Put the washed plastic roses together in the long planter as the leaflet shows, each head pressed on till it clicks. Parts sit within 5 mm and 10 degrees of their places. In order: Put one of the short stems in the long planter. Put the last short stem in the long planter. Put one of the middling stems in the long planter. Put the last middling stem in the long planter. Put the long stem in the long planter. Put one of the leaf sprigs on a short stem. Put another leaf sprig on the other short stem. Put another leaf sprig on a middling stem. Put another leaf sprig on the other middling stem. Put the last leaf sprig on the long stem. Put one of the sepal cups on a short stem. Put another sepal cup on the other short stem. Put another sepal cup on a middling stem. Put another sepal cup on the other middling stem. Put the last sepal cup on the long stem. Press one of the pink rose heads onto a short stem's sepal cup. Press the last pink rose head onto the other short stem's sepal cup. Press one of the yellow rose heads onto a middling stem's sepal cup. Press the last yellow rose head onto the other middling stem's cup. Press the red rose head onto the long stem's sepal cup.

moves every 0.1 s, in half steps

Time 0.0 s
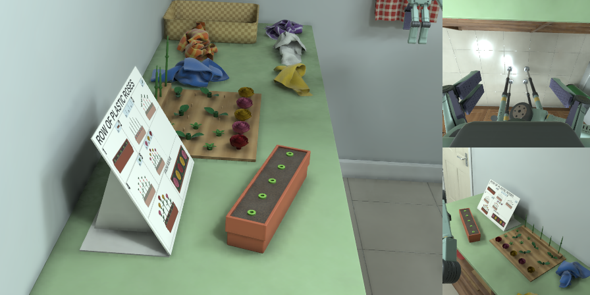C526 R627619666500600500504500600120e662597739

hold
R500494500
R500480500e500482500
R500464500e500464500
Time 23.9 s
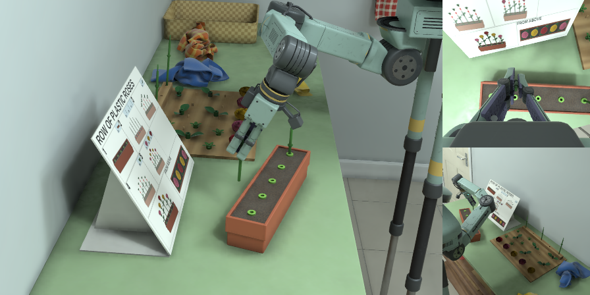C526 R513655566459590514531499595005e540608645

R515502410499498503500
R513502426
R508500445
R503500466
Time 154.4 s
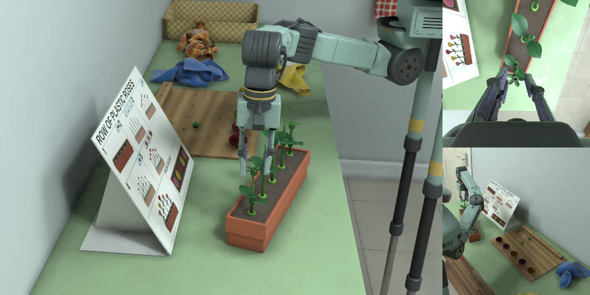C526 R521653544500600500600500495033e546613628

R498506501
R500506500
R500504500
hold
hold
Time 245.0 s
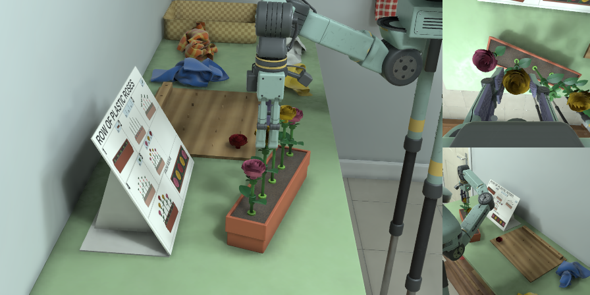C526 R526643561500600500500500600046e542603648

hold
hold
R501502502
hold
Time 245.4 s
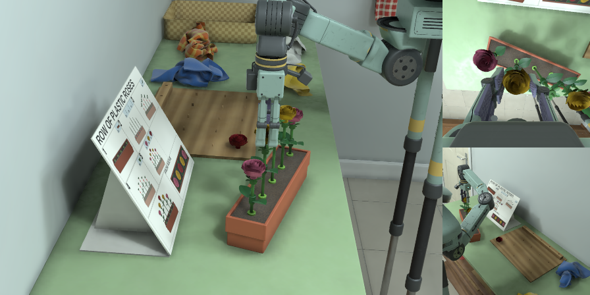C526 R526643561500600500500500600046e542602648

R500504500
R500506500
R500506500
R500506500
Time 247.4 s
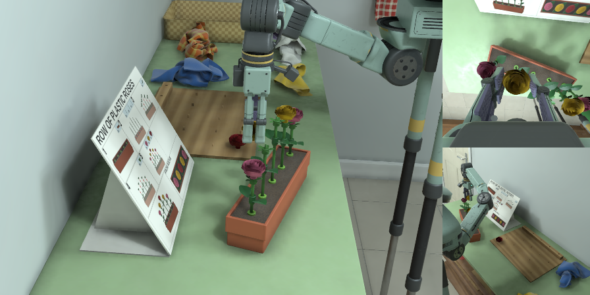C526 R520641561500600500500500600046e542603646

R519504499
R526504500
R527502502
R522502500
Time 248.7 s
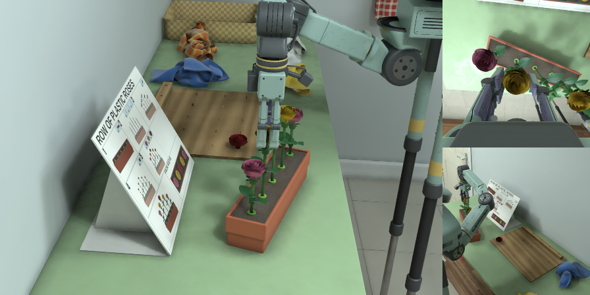C526 R527643561500600500500500600046e542603648

hold
R498500501
R498494501
R499494498
hold
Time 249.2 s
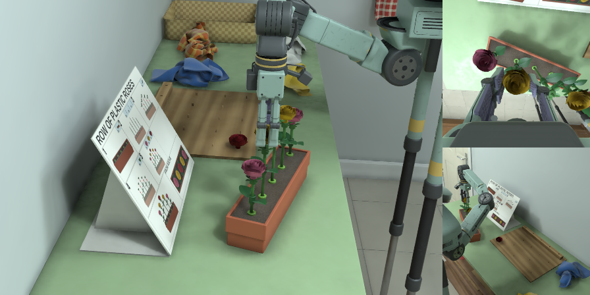C526 R527643561500600500500500600046e542602647

R500502500
hold
R498504501
R500506500
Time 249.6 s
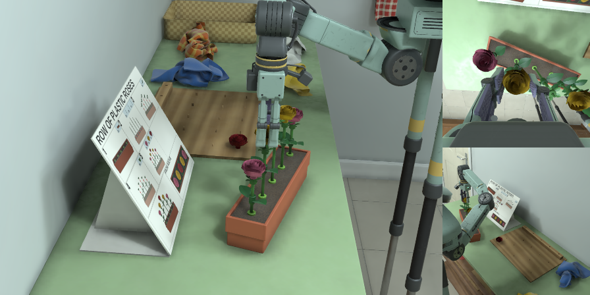C526 R527643561500600500500500600046e542603648

R500506500
R500506500
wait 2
R500500500
R500494500
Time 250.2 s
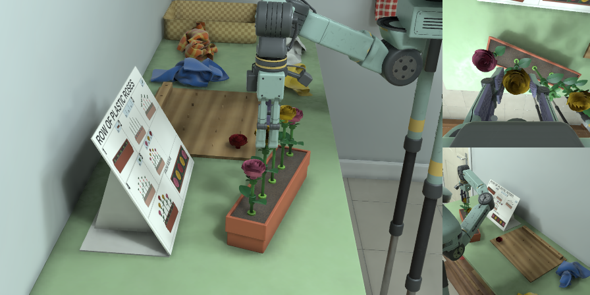C526 R527643561500600500500500600046e542603648

R501494497
hold
hold
R500504500
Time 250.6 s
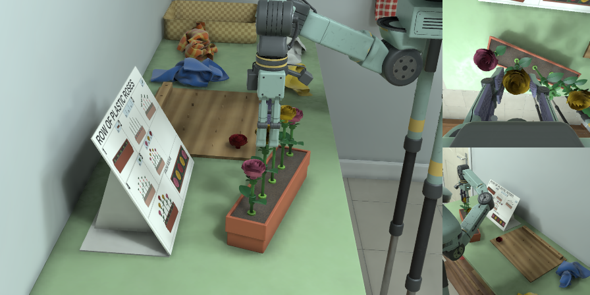C526 R527643561500600500500500600046e542602647

R500506500
R500506500
R500506500
hold
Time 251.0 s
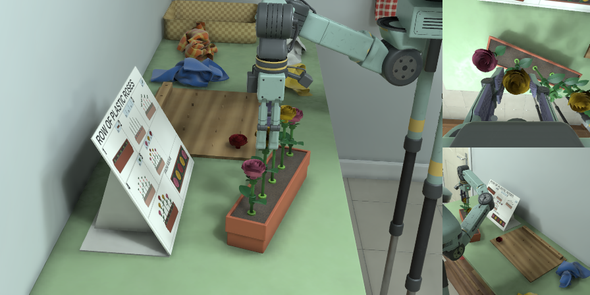C526 R527644561500600500500500600046e542603647

R500502500
hold
hold
R500506500
R500512500
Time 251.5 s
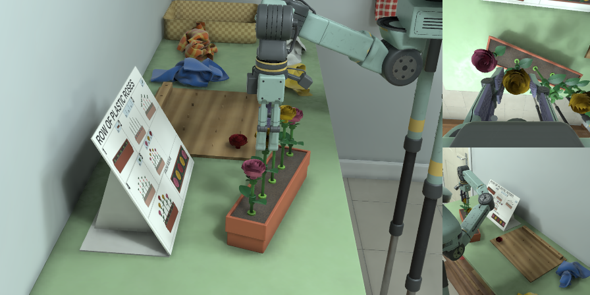C526 R527645561500600500500500600046e541603648

R500514500
R500518500
R498520501
R498522501
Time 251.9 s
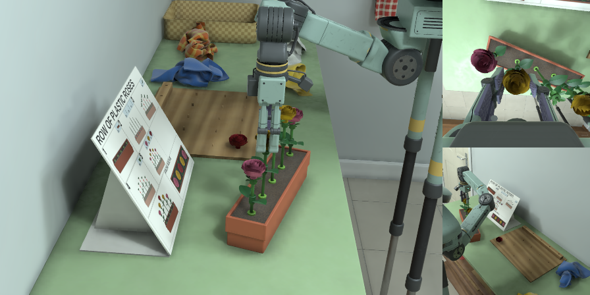C526 R527646561499600499500501600046e541604648

hold
hold
R498512501
R498502501
R498494501
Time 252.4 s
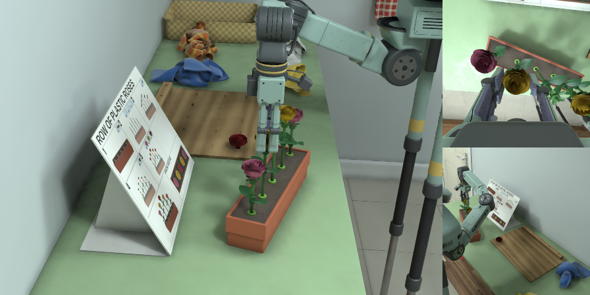C526 R527645561500600500500500600046e541604648

R500484500
R500480500
R500484500
R500490500
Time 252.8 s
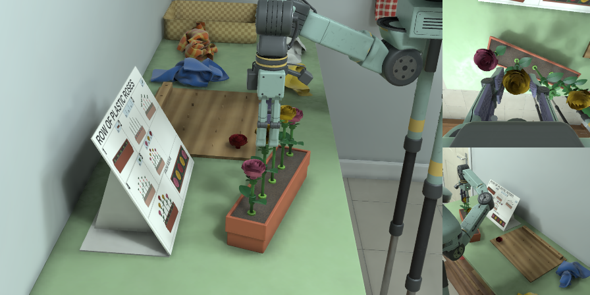C526 R527642561500600500500500600046e542602647

R500494500
hold
hold
hold
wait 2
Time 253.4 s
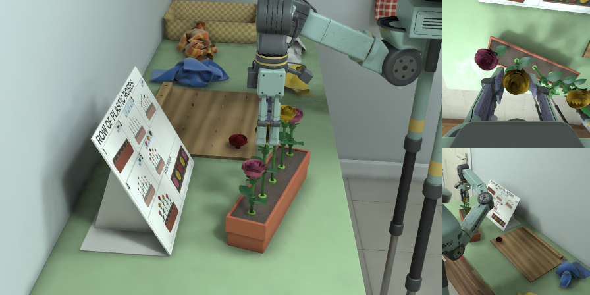C526 R527641561500600500500500600046e542602647

R484494502
R468488502
R466494501
R474504500
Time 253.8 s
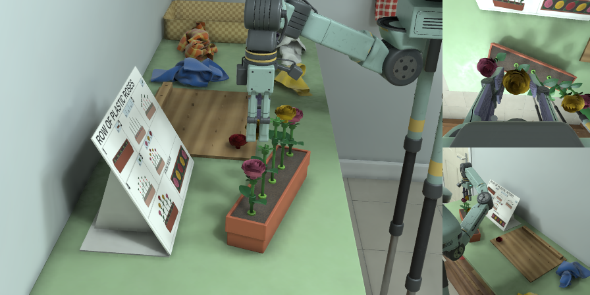C526 R521640561500600500500500600046e542602646

R487508501
hold
hold
R500498500
hold
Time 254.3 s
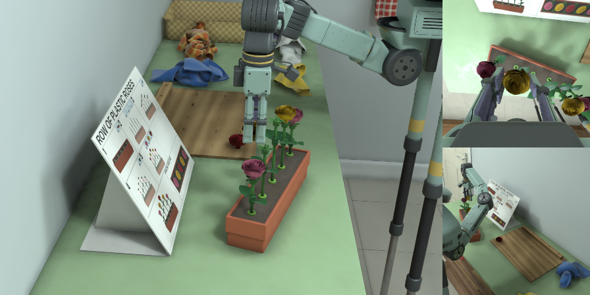C526 R520641561500600500500500600046e542603646

hold
hold
R508502499
R519504499
R524504501
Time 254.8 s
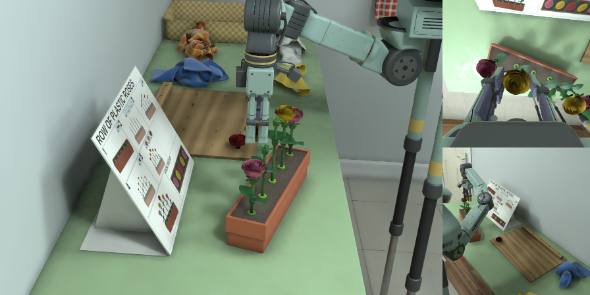C526 R522641561500600500500500600046e542603646

R525502503
R520502502
R515502500
R508504499
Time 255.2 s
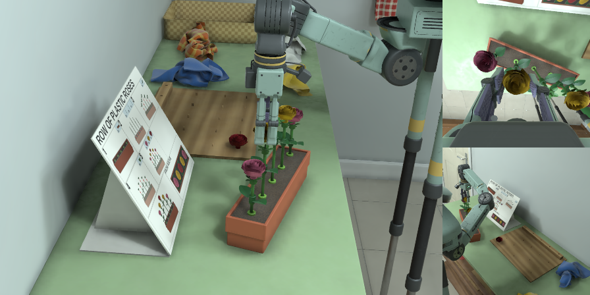C526 R526642561500600500500500600046e542602648

R502506499
R500508500
R500508500
R500508500
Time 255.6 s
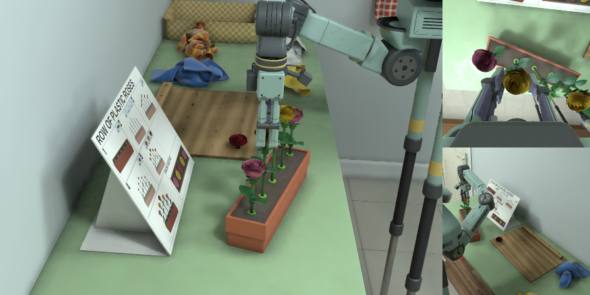C526 R527643561500600500500500600046e541603648

R500506500
hold
hold
R499500498
R499494498
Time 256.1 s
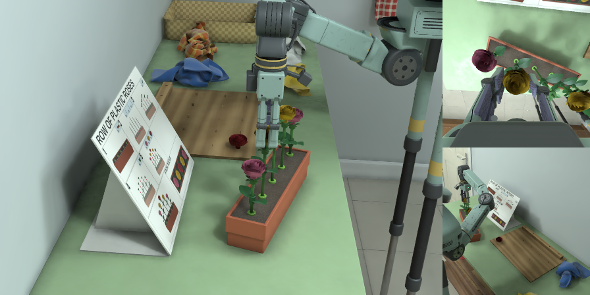C526 R526643561500600500500500600046e541603648

R500494500
hold
R498502501
hold
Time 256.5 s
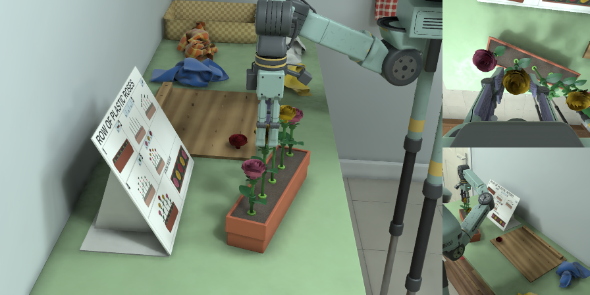C526 R526643561500600500500500600046e542603648

R500504500
R500506500
R500506500
R500506500
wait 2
R500500500
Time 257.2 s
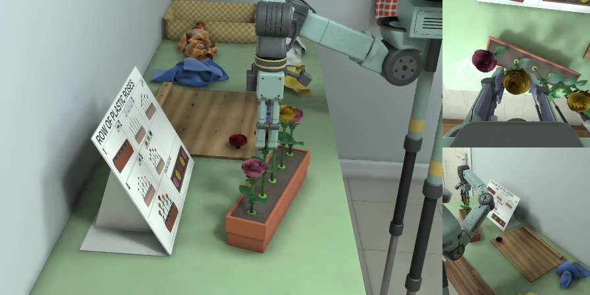C526 R526643561500600500500500600046e541603648

R500494500
hold
R501496497
R501500497
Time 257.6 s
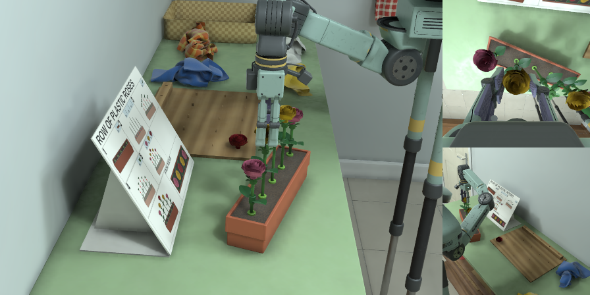C526 R526642561500600500500500600046e542603647

R500504500
R500506500
R500506500
R500506500
R500506500
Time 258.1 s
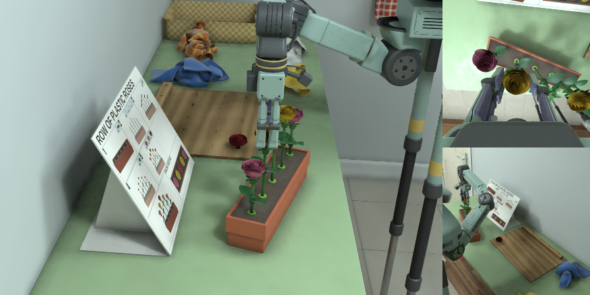C526 R527643561500600500500500600046e541603648

hold
hold
R496494500
R489484500
R478484500
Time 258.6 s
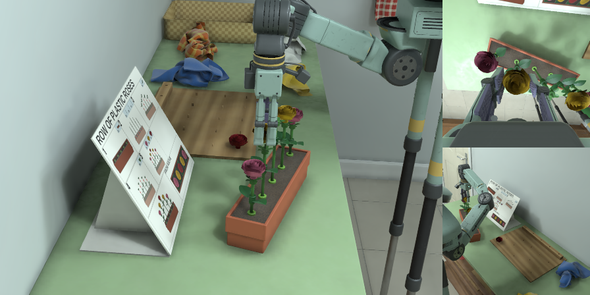C526 R525641561500600500499500600046e542603647

R468492502
R470500501
R478502500
hold
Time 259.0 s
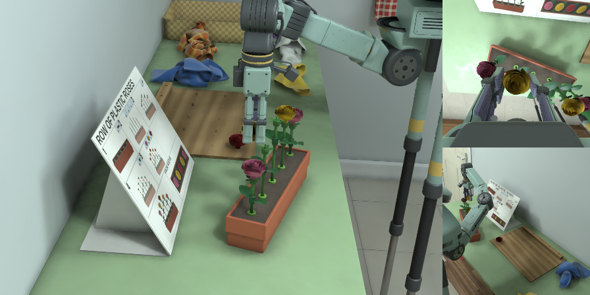C526 R519641561500600500500500600046e542603645

hold
hold
hold
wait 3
R509500501497500499500
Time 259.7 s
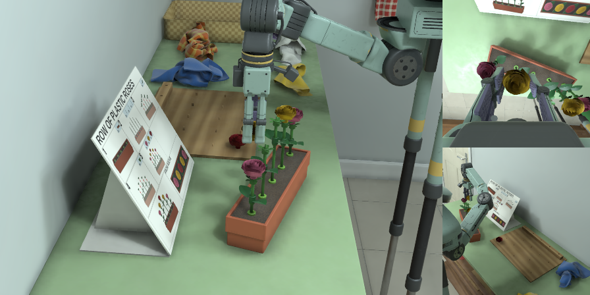C526 R520641561500600500500500600046e542603646

R520502501495500498500
R526504500493500499500
R526504500492500497500e495496524
R522502500494500496500
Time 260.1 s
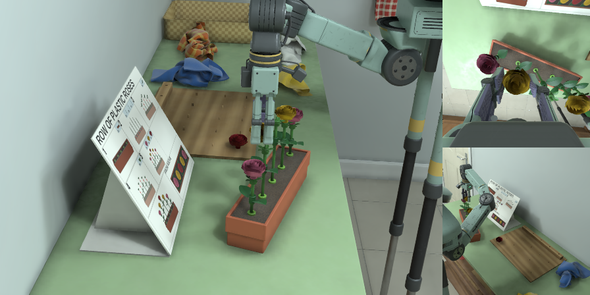C526 R525642561501600495499505600046e541603650

R515502500
R509504501497500499500
R502506499
R500506500
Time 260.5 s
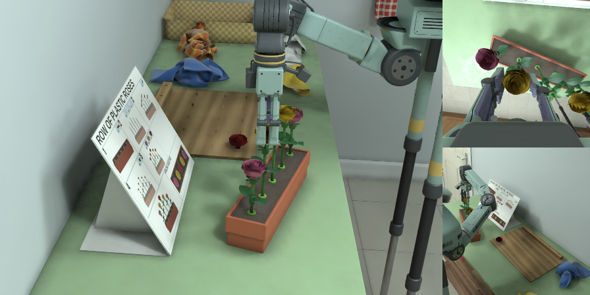C526 R527642561502600493500507600046e540603652

R500508500
R500508500
R500506500
R500506500
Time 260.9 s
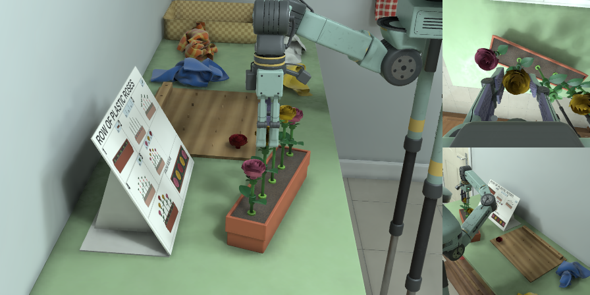C526 R527643561502600493500507600046e540603652

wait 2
R498500501
R498494501
hold
R499496498
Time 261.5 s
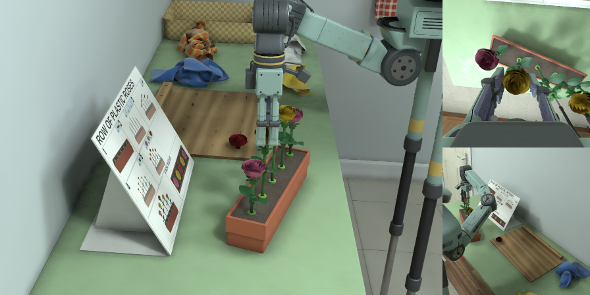C526 R527643561502600493500507600046e540603652

R499500498
R500504500
R500506500
R500506500
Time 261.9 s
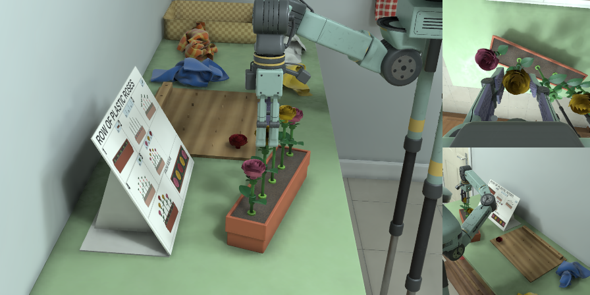C526 R527643561502600493500507600046e540603652

R500506500
hold
R498502501
hold
hold
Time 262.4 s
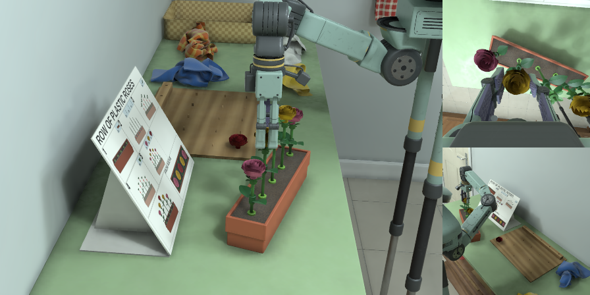C526 R526644561502600493500507600046e540604652

hold
R502506499
R502512499
R500516500
R499518503
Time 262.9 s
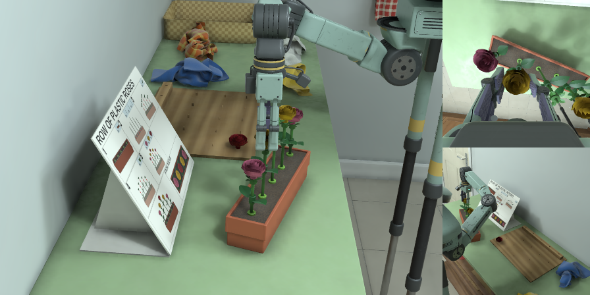C526 R527645561502600492500508600046e540604652

R499524503
R498526501
hold
R497524499
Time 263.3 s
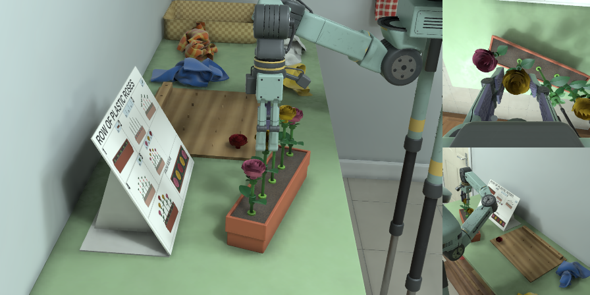C526 R527646561501600492500508600046e539605653

R497516499
R498506501
R500494500
R500486500
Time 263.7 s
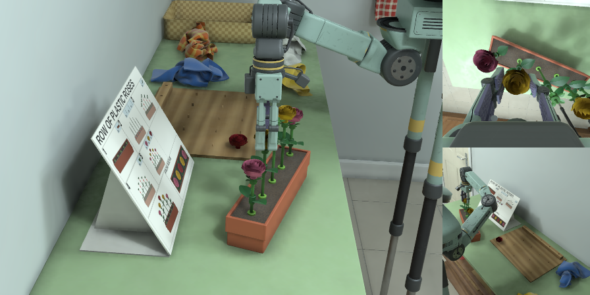C526 R526645561502600493500507600046e540604652

R503480501
R501482502
R498490501502500499500
R500494500
